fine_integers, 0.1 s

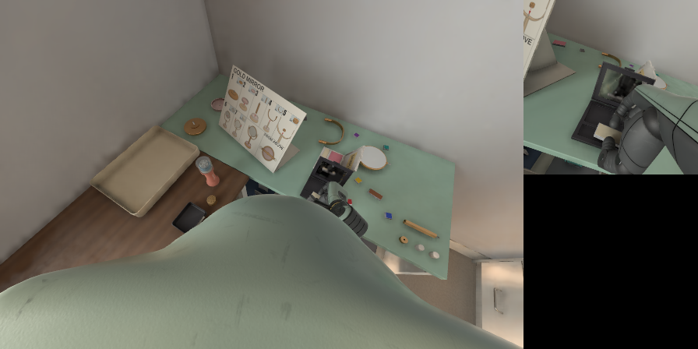R 384 -178 41, 14 27 -95, 88 -47 0, 9, tips 23 36 129, 24 74 131, 8 54 76, -13 52 68. Base. Camera 94 10 719, 47 7 -88, 15 -99 0
38449,-17829,4134,-25364,-15209,-3924,907,2265,3562,12894,2409,7407,13080,817,5352,7634,-1344,5163,6796,0,0,0

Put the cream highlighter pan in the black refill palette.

38701,-16435,3530,-24528,-16190,-3844,0,2319,4158,12602,2507,6805,12785,814,5366,7706,-1342,5167,6787,1,0,2
